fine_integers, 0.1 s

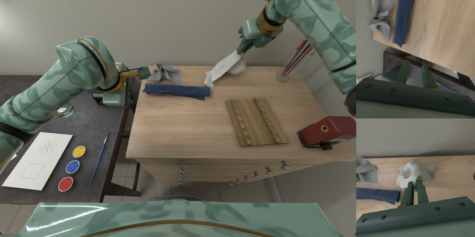R 658 -244 989, 43 10 -90, 21 -98 -1, 10. L 473 164 936, 43 0 -90, -90 1 -43, 30. Base. Head 0 58. Camera 169 0 1278, 53 0 -85, 0 -100 0
65817,-24380,98875,-29889,-3074,-6981,991,47342,16385,93593,-19689,19879,-4462,3037,0,0,0,7,10127

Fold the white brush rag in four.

65696,-23731,102958,-29277,-3805,-8219,756,47340,16391,93593,-19688,19876,-4461,3037,2,-17,-3,5,10127
